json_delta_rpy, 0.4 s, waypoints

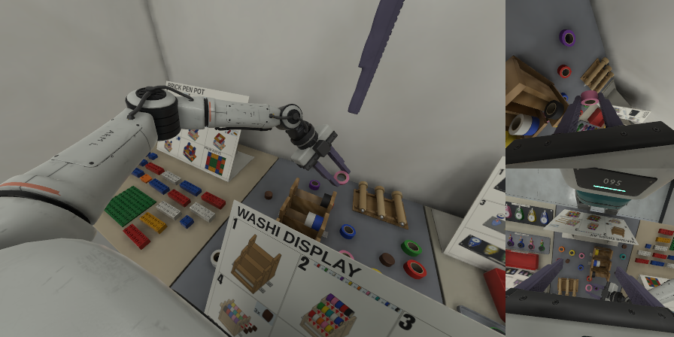R 372 -29 454, 0 0 -100, 0 100 0, 128. L 622 9 161, 27 -67 -69, 76 -30 58, 41. Base. Camera 143 43 515, 67 39 -63, 51 -86 0

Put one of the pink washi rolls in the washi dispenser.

{"right": {"position": {"x": 0.1, "y": 0.1, "z": 0.0}, "rotation": {"roll": -0.1, "pitch": 0.0, "yaw": 0.0}}, "left": {"position": {"x": -51.8, "y": 11.3, "z": 33.1}, "rotation": {"roll": 12.8, "pitch": -18.9, "yaw": -28.8}, "grip": 0.29}, "base": {"forward": 0.1, "left": 0.1, "turn_left": 0.0}}
